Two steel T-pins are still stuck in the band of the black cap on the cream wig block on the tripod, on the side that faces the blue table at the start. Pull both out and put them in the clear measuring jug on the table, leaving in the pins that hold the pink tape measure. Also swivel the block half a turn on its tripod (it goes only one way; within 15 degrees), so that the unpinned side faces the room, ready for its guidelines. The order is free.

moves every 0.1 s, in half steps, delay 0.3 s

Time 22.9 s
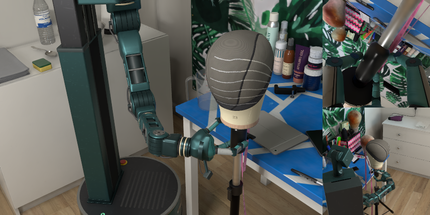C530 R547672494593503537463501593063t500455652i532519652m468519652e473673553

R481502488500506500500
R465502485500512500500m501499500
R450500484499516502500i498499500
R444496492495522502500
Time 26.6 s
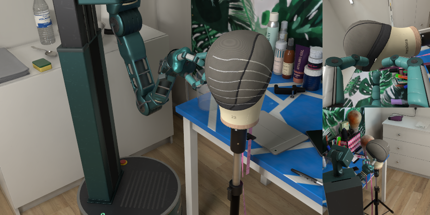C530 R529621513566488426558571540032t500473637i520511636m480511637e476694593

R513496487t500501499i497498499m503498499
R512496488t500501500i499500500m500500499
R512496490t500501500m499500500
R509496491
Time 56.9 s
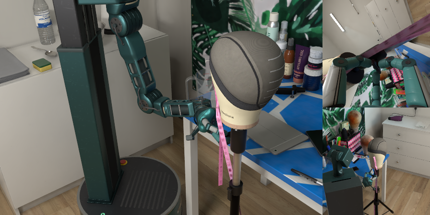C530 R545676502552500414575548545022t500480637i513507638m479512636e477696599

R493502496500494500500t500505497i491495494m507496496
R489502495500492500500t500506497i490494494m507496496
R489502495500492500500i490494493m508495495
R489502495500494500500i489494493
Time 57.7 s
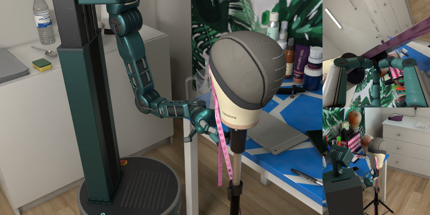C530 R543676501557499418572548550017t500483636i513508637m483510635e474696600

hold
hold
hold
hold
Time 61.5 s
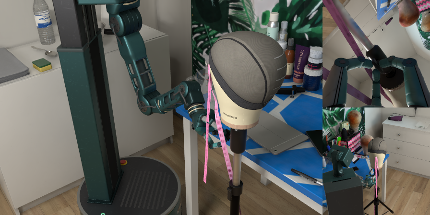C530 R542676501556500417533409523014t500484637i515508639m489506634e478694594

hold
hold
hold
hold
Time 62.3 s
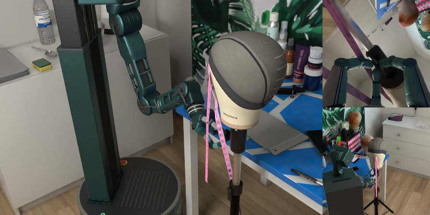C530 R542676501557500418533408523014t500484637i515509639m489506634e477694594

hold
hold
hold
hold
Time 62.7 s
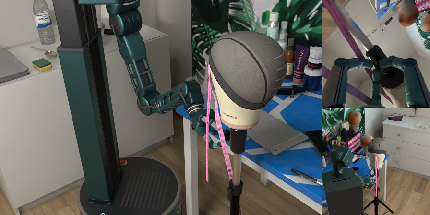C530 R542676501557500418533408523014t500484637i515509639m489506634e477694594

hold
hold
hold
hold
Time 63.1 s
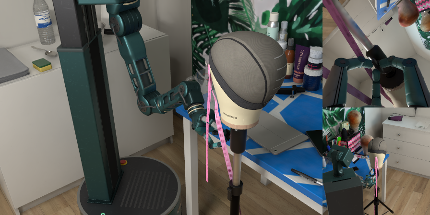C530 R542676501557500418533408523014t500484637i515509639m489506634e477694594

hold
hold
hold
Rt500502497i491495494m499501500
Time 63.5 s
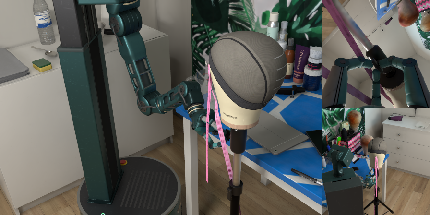C530 R542676501557500418533408523014t500484637i515509639m489506634e477694594

Rt500491500i504502498m490506503
Rt500484502i513507499m483510504
Rt500484501i514508499
Rt500488500
Rt500496499
R500500500t500501500i501501500
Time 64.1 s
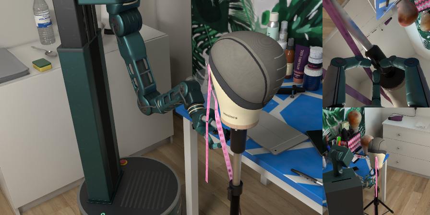C530 R543676501557500418532408523029t500476637i519511637m480511636e478694593

R500500500t500502500
hold
hold
R496500503
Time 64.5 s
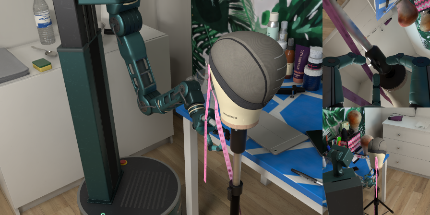C530 R543676501557500418532408523050t500466637i529517637m472516638e478694593

R494500508
R490500515
R484498523
R477498533
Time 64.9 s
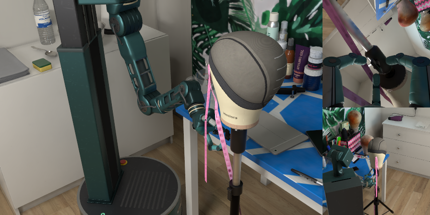C530 R543676501557500418532408523049t500467637i529517637m472516638e477694594

R469498540
R460486540495494502500
R454470535488488505500
R449448517480478508500
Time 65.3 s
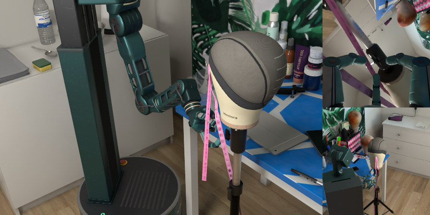C530 R539676506557500418533408522049t500467637i529517637m472516638e474696597

R449428495475470510500
R454416475471464513500
R462408464470460516500
R468406457467458517500
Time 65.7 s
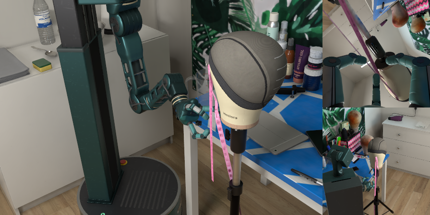C530 R530669513565496424533412533049t500467637i529517637m472516638e467698603

R473406455465456516500
R475402456466458519500
R477400457468460520500
R477400457468458520500
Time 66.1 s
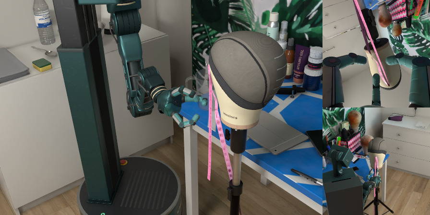C530 R522650507585490447529426561049t500467637i529516637m472516638e466694587

R477402455468458520500
R478404458471460519500
R483410463471462517500
R486432473479472512500
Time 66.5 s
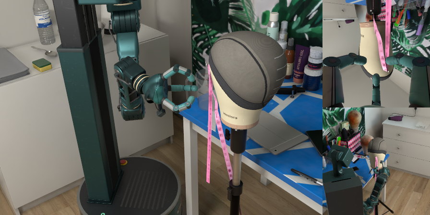C530 R516628498598494479515448584049t500467637i529516637m472516638e461679559

R492458485488484507500
R497480492494494504500
R501492498497498501500
hold
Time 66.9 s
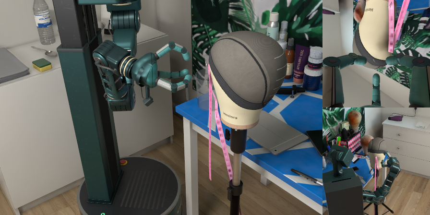C530 R512610491600506507495466594049t500467637i529516637m472516638e456656539

R500500500
hold
hold
hold
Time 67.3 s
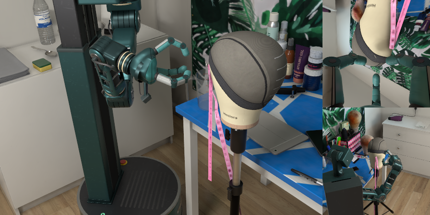C530 R512607490599508510492469595049t500467637i529516637m472516638e455652537

R509500500t500505499i495497499m504498499
R520498501t500511499i490494499m509495499
R534498503499500497500t500511499m509495499
R544498506i495497500m505497500
R544500506t500504500i496498500m505497500
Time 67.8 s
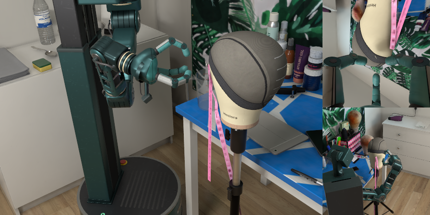C530 R513607490599508510493469595044t500470637i526515637m474515637e456653537

R538500505i497498500
R528500503t500499500i498499499m502499499
R521500502t500502498i495497497m505497497
R513500502t500500499i499499499m501499499
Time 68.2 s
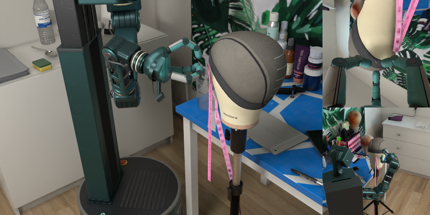C530 R522607491599506510492469595025t500480637i518510637m482510637e461653538

R508500502t500502499i497498499m503498498
Rt500500501i502501502m498501501
hold
Rm498501502
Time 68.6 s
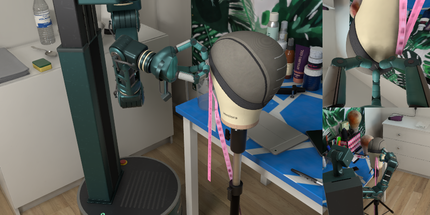C530 R526607491599506510492469595019t500481635i515509635m485508635e464653538

hold
hold
R501502498500498500500t500505500i496497500m504497500
hold
R500502500502498501500t500505500i495497500m505497500
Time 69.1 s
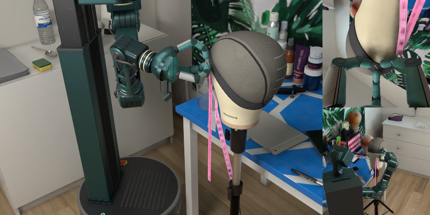C530 R526607491599506510492469595021t500481636i516509636m484509637e465653538

Rt500504500i495497500m505497500
Rt500504500i495497500m502499500
R500500500t500504500i495497500m500500499
Rt500499500i495497500
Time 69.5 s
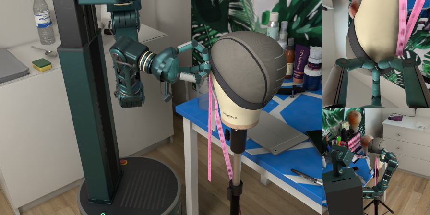C530 R526608491599507511491469595011t500486636i512507637m488507637e465653538

Rt500500499i499499499m503498498
Rt500502498i497498497m506497497
R498498499i497498496
R494500499
R487500498
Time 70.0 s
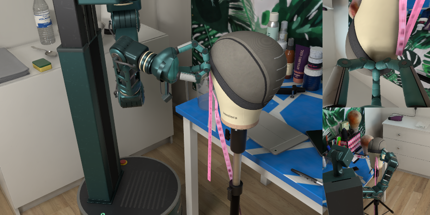C530 R526608491599507512491469595006t500488637i507504637m488507637e465653538

R483500498
R479500498t500502499
R477500497
R473498496t500502499m504498497
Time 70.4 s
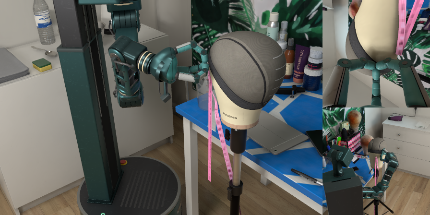C530 R525607491599507512491469595003t500490635i507504636m491505636e464653538

R469498496i496498497
R462500499498500499500m505497496
R461504507496498500500
R465514530487492503500m504498497
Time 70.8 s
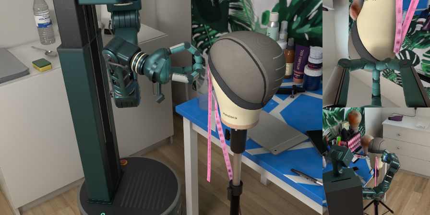C530 R520608490599507512491469595002t500490635i507504636m491505636e461653538

R473522556479486505500t500501499i498499498m503498497
R483534579472480506500
R496540594468474506500i497498498
R507542599468468506500t500502499
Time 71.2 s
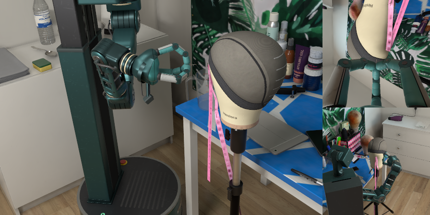C530 R512610495599509515488475596002t500490635i507504636m491505636e456655539

R517544602467464508500i496498497m504498497
R524544601468460506500
R528542601466456506500
R533542601467456504500
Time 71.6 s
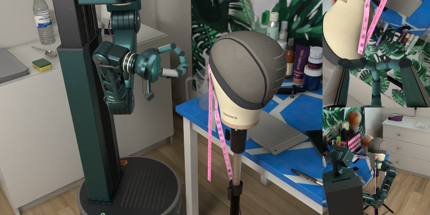C530 R511617513594518528473494596002t500490635i507504636m491505636e454664545

R535542600467456504500
R534542599465458503500
R534540599465460503500
R535540600465460503500
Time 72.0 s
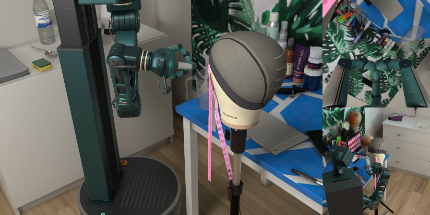C530 R518628538580533551442517580002t500490635i507504636m491505636e460671550

R535540600468460502500
R535540600468458502500
R536540598468458502500
R536540598468458502500
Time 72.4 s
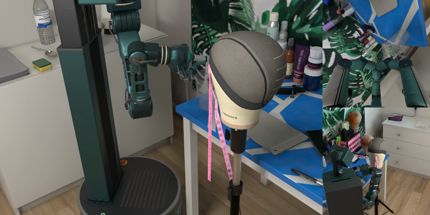C530 R525638560561551561421534552002t500490635i507504636m491505636e470676556

R536540598469458500500
R533540596470460498500
R529536590472462497500
R521526566479472497500t500503498
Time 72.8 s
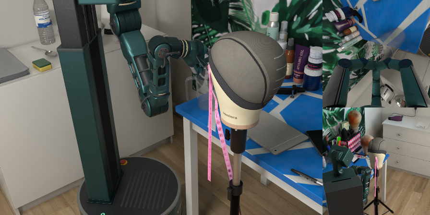C530 R532646579543565563410540519002t500490635i507504636m491505636e483679564

R513516542487482498500
R506508519494492499500t500502499i497498498m503498498
R502502505t500501499i498498498m503499498
hold
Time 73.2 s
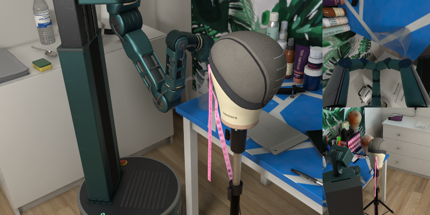C530 R538655599526578557410542484002t500490635i507504636m491505636e495681575

hold
R501506503497498501500
R503516508493498501500
R505530513487498503500
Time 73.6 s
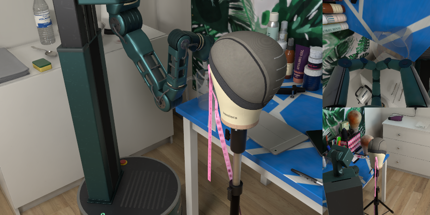C530 R539656600525579556411541482002t500490635i507504636m491505636e496681577

R505538513485500504500
R505538513487500503500
R503534508490500502500m503499498
R502526505495500502500m503499498
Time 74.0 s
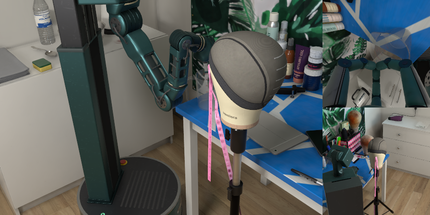C530 R539660602523583551411539478002t500490635i507504636m491505636e497682580

R501516503497500501500m503499498
R500508500497500501500m503499498
R500502500m503499498
Rm503499498
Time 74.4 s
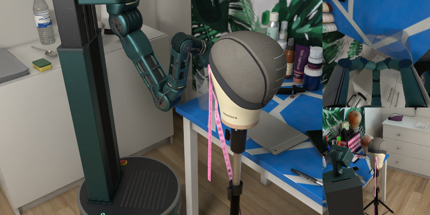C530 R540667604521586546410536475002t500490635i507504636m491505636e495686586

Rm503499498
Ri498499499m502499499
Ri499500500m501500500
Rt500499500i501500500m499500500
Rt500498500i501501500m499501500
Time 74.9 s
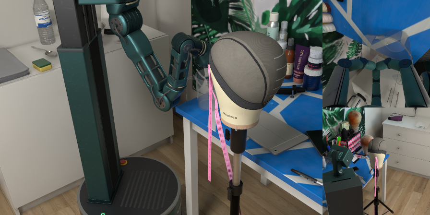C530 R540668604521587545410535475002t500490635i507504636m491505636e494686587

Rt500497500i502501500m498501500
Rt500494500i507504500m495503500
Rt500493501i508505501m494504500
hold
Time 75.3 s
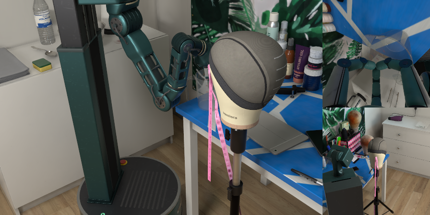C530 R540668604521587545410535475004t500489635i508504636m490506636e494686586

hold
hold
hold
hold
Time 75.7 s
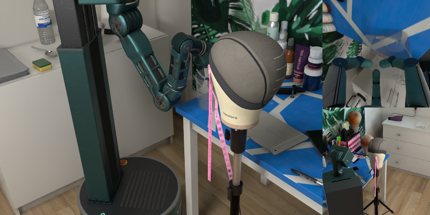C530 R540668604521587545410535475019t500482636i515509637m484509636e494686586

R500492500503500499500t500495500i505503500m495503500
R500480500507500499500t500489500i510506500m491505500
R499466497512502499500t500486503i513508504m487508504
R498452495515502496500t500487508i515509511m485509511
R495444488513502495500t500487513i509505510m490506511
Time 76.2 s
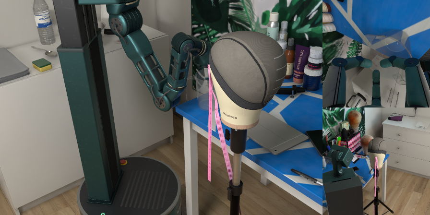C530 R540668604521586546410535475021t500481636i516509637m484509636e495686586

R492440480513502495500i507504508m493504508
R486438471512502495500m497502504
R483436463507502495500t500497502
R482438460505502494500t500499501
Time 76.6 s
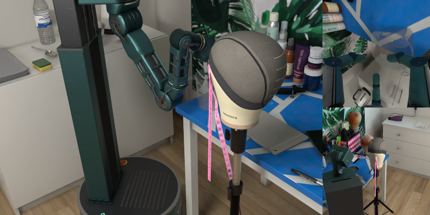C530 R540657603524581553411540480060t500462645i534519646m466519646e498681579

R482444464505502494500t500500499
R486458473t500501499
R493472483503500499500
R496486494503500499500
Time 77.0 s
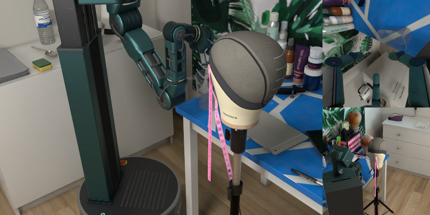C530 R536643595529576558412545484069t500457651i537521650m463521650e498673566

hold
hold
hold
hold
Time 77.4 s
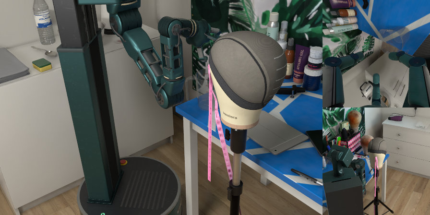C530 R534636591531574560413547486068t500457650i537521650m463521650e497668560

hold
hold
hold
hold
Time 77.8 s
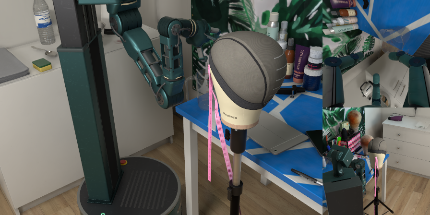C530 R534636591531574560413547486068t500457650i537521650m463521650e497668560

hold
hold
hold
hold
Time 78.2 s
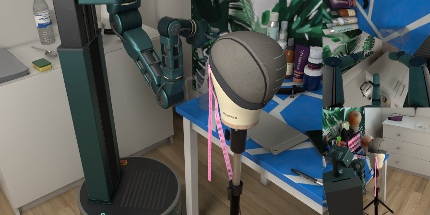C530 R534636591531574560413547486068t500457650i537521650m463521650e497668560

done
